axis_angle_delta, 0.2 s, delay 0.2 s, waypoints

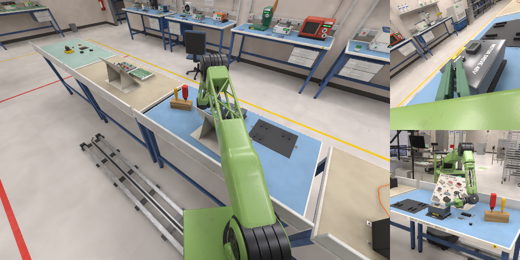R 969 -176 99, 4 -99 -16, -99 -3 -10, 8. Base. Camera 19 189 852, 67 -5 -74, -8 -100 0

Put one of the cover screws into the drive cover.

position: 0.0 0.0 -0.2; rotation: 0.81 0.58 0.02 0.3; gripper: 0.0
base: 0.0 0.0 0.0
